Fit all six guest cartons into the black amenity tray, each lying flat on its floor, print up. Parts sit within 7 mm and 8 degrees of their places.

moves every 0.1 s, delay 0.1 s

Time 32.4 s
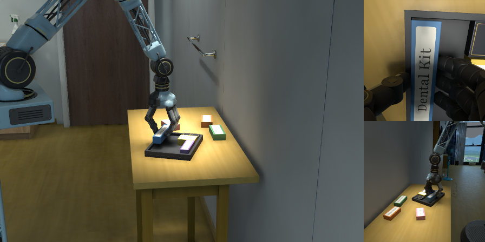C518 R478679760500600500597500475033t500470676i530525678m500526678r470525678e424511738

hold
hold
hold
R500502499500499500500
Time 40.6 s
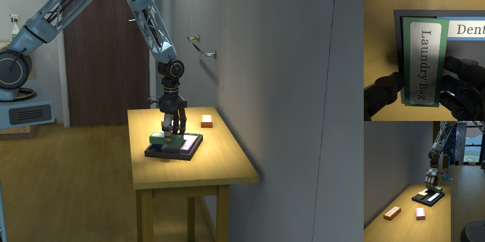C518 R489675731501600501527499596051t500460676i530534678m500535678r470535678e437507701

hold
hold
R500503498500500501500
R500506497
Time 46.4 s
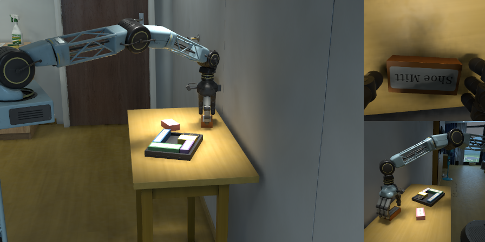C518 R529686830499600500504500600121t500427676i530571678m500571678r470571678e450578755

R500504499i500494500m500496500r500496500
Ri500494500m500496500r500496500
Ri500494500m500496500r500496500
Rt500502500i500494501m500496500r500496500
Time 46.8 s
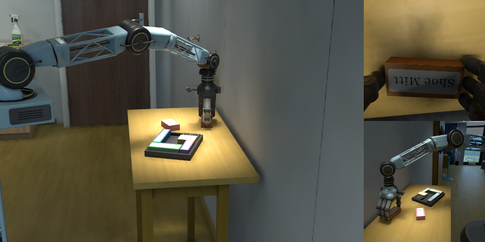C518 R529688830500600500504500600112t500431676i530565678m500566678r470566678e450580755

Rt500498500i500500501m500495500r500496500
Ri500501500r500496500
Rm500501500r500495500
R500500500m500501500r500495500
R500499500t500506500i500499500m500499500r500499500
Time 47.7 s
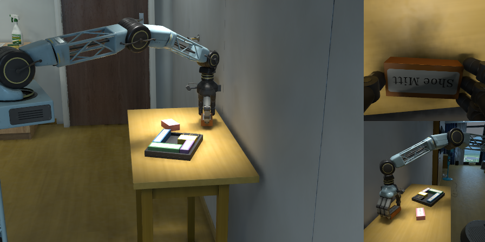C518 R529684829500600500504500600108t500432676i530563678m500563678r470563678e450577755

R487476476500503500500i500497500
R481484468500503500500
R478491462500503500500
R474494458500503501500
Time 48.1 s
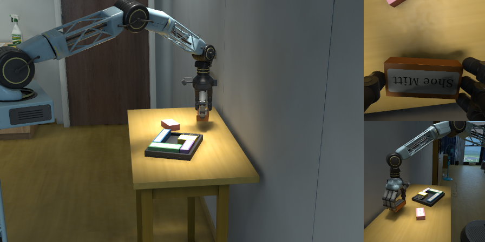C518 R523676819501600500508500600108t500432676i530563678m500562678r470562678e449557748

R472498454500504501500
R471499452499504501500
R471500451499504501500
R470500452499504501500
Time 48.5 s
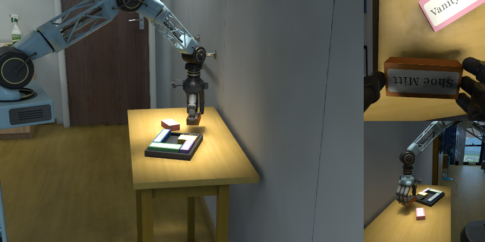C518 R511675800501600500514500599108t500432676i530563678m500562678r470562678e446537737

R471500451500504501500
R470499451500504501500
R472499452499504501500
R474499458499504501500
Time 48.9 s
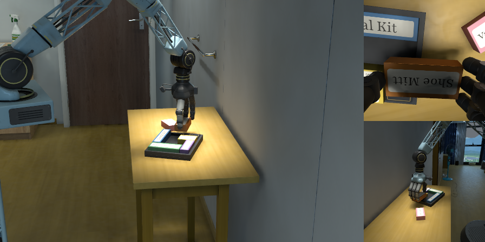C518 R499675779501600501520499598108t500432676i530563678m500562678r470562678e441522727

R479500466499503501500
R486500477500502500500
R492500487500502500500
R497500494
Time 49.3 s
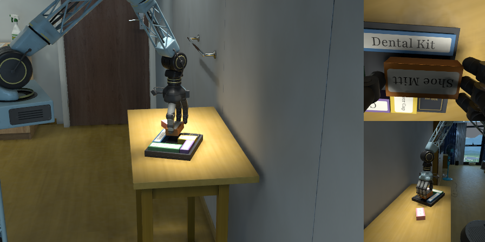C518 R491675766501600501524499597108t500432676i530563678m500562678r470562678e437514721

R500500498499500501500
hold
hold
R500502500500500502500
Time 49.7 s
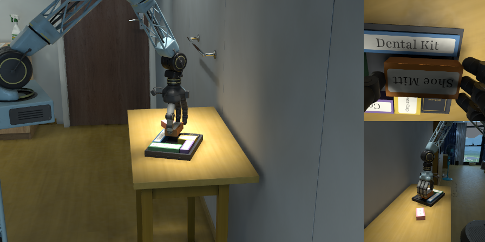C518 R491675765500600500524500597108t500432676i530563678m500562678r470562678e437514720

R500504500
R501507499500500502500
R500509500
R500513500
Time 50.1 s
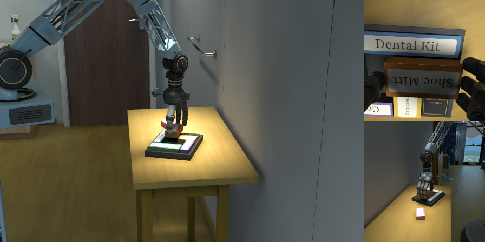C518 R491677765497600500524501597108t500432676i530563678m500562678r470562678e439515720

R500515500
R500512500
R499508500t500505500m500496500r500496500
R499506500t500502500i500499500m500499500r500499500
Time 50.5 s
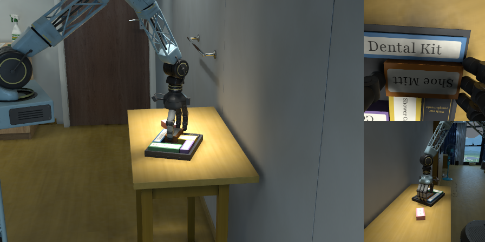C518 R491682765497600500524501597108t500432676i530563678m500562678r470562678e441519721

R500505500t500499500i500501500m500501500r500501500
R500504500
Rt500499500i500501500m500501500r500501500
Rt500499500i500502500m500501500r500501500
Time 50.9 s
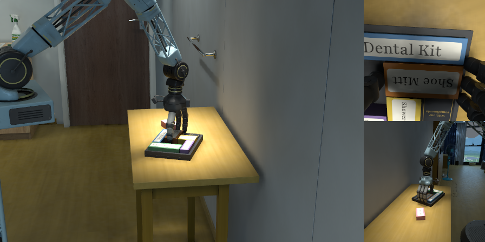C518 R491684765497600500524501597111t500430676i530564678m500564678r470563678e442521722

Rt500497500i500504500m500503500r500504500
Rt500496500m500504500
Rt500497500i500503500
Rt500501500r500502500
hold
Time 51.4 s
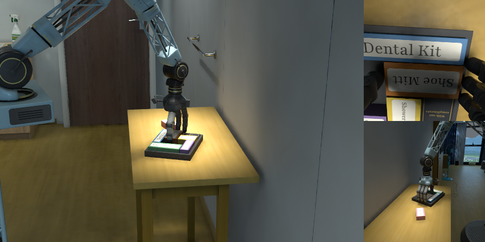C518 R491684765497600500524501597116t500428676i530568678m500568678r470567678e442521722

Rt500502500
hold
Rt500501500
hold
R500496499
R500490499
R500483500
R500478500
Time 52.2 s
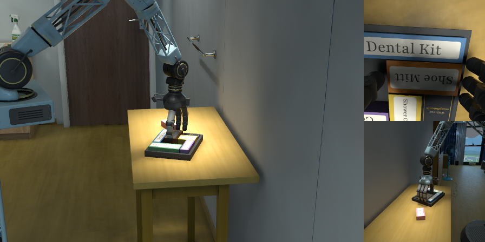C518 R491682765497600500524501597116t500429675i530568678m500568678r470568678e441519721

R500481501500501500500t500504500i500496500m500496500r500496500
R500489504500503500500t500507500i500493500m500493500r500493500
R499496509500505500500t500510500i500490500m500490500r500490500
R499499515500508500500t500511500i500489500m500489500r500489500
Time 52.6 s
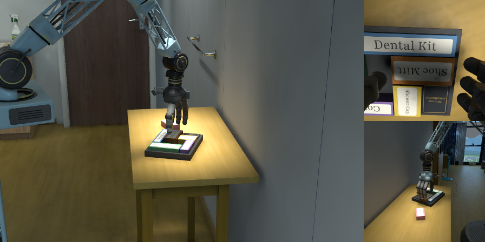C518 R491675766498600500527500596107t500433675i530563678m500563678r470563678e438515720

R498500518500509500500i500489500m500489500r500488500
R498501520500510500500t500506500i500488500m500488500r500488500
R498500521500510499500t500506500i500488500m500488500r500488500
R498499522500510499500t500507500i500488500m500488500r500489500
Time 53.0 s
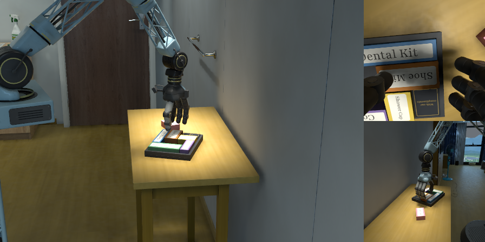C518 R490675774498600501540500592084t500442676i530550678m500549678r470549678e437516725

R498500521500509500500t500509500i500488500m500488500r500489500
R498500521500510500500t500510500i500488500m500488500r500488500
R498500521500510499500t500511500i500495500m500495500r500490500
R497499522500510499500t500512500i500495500m500495500r500495500
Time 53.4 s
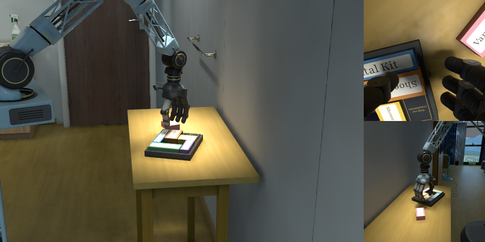C518 R489675783498600501553501585061t500451676i530536678m500535678r470536678e435518732

R498500521500509500500t500512500i500496500m500496500r500497500
R498500520500509500500t500501500i500499500m500499500r500499500
R498500521500510499500t500502500i500497500m500497500r500497500
R498500521500510499500t500502500i500499500m500499500r500499500
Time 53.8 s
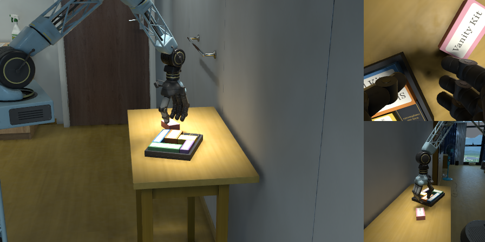C518 R488675792499600501564500577049t500461676i530532678m500532678r470531678e432520739

R498500521500510500500t500505500
R498500521500510500500t500505500r500501500
R498500521500510499500t500501500
R498500521500509499500t500502500i500498500m500498500r500499500
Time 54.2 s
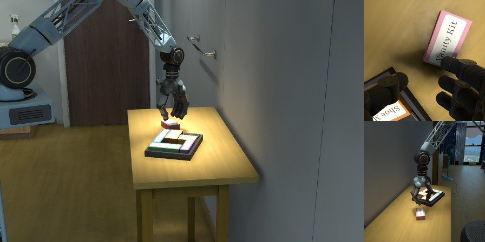C518 R488675801499600500575500566044t500464676i530531678m500531678r470531678e429522746

R498500521500509499500t500501500i500499500m500500501r500500501
R498499521500510499500m500499500r500499500
R498500520500510500500t500502500i500501500m500501500r500501500
R498502518500510500500
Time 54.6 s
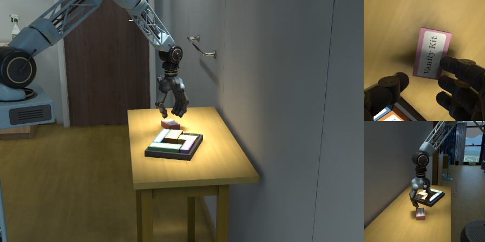C518 R487675810500600500584500555042t500465676i530530678m500531678r470530678e426525752

R499506514500508499500
R499507510500506499500
R499506505500504500500
hold
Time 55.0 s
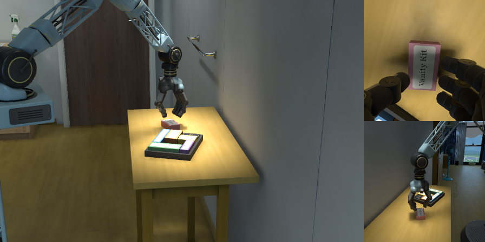C518 R486677815500600500589500545042t500467676i530531678m500531678r470531678e424528758

R501501500
R500500500
hold
R500502500
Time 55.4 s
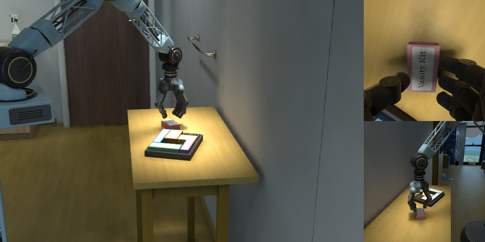C518 R486678816500600500590500545042t500467676i530531678m500531678r470531678e425529758

R500508500
R499513500
R499514500
R500511500
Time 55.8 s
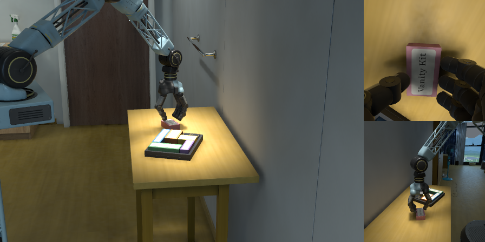C518 R486682816500600500589500545042t500467676i530531678m500531678r470531678e425531759

R500509500
R500505500
R500502500
Rt500501500i500499500m500498500r500499500
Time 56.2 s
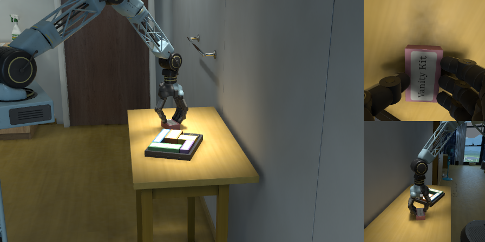C518 R486685816500600500589500545041t500467676i530531678m500531678r470531678e426534760

Rt500504500i500496500m500495500r500495500
hold
Rt500504500i500495500m500499500r500499500
Rt500505500i500501500m500501500r500501500
hold
Rt500506500
hold
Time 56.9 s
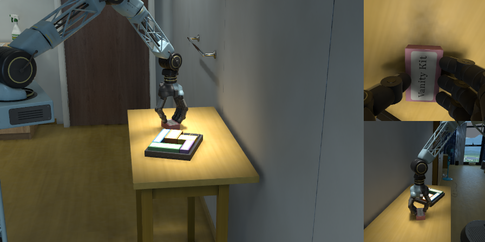C518 R486685816500600500589500545039t500469676i530530678m500531679r470531678e426534760

Rt500506500
Rt500507500
Rt500507499
Rt500508499
Rt500508499
Rt500508499
Rt500507500
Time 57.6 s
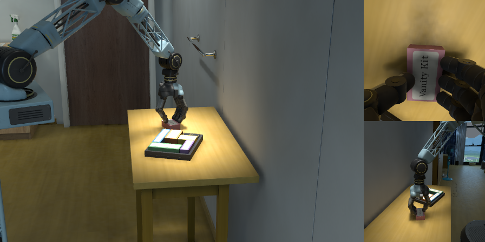C518 R486684816500600500589500545033t500475677i530531678m500531679r470531678e426534760

Rt500502500
Rt500504498i500498499m500497499r500497499
Rt500505497i500497499m500496499r500496499
hold
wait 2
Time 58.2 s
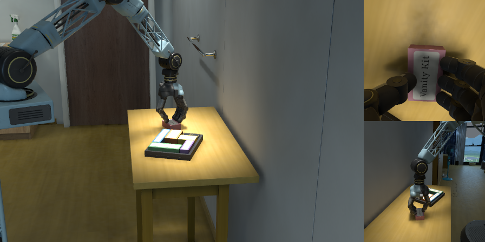C518 R486684816501600500589499545031t500476676i530530678m500530678r470530678e426533760

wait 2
R499501499
R499499499
R500494499
R500490499
R500492500
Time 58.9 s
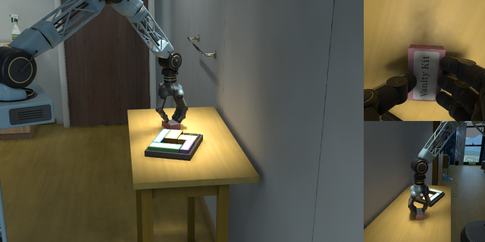C518 R486684816500600500589500545031t500477676i530530678m500530678r470530678e426533760

hold
R500500500
hold
hold
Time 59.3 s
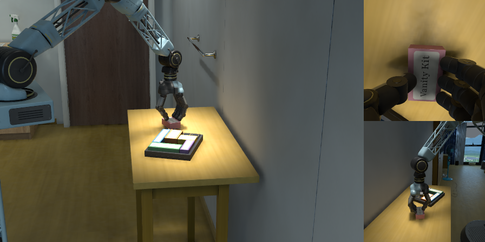C518 R486682816500600500589500545031t500477676i530530678m500530678r470530678e425531759

hold
R500496500
R500490499501499500500
R501480493501496500500
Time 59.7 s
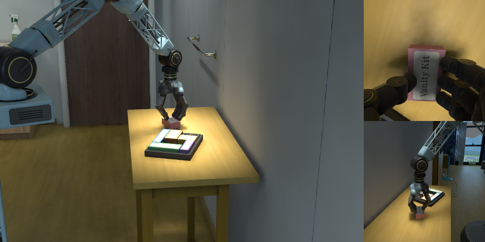C518 R486681816500600500589500545031t500477676i530530678m500530678r470530678e425531759

R501474484500493500500
R502478469500488500500
R502488455500485500500
R504496446500483501500
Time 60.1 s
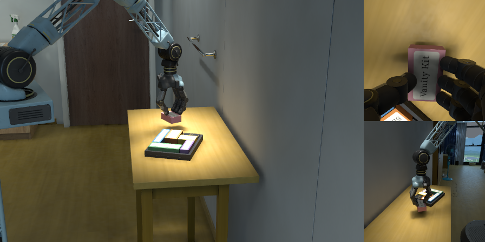C518 R486672806501600501583499556031t500477676i530530678m500530678r470530678e425523752

R503499444499483501500
R503500444499483501500
R503500445500483501500
R503500444500483501500
